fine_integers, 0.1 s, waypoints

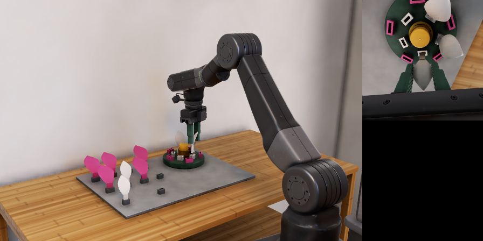R 705 -23 915, -4 -1 -100, 44 -90 0, 31. Base. Camera -652 755 1430, 85 -45 -27, -47 -88 1
70465,-2293,91496,30536,7144,-642,3082,0,0,0

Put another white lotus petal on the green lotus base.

70444,-2300,91357,30477,7311,-621,2782,-10,12,1
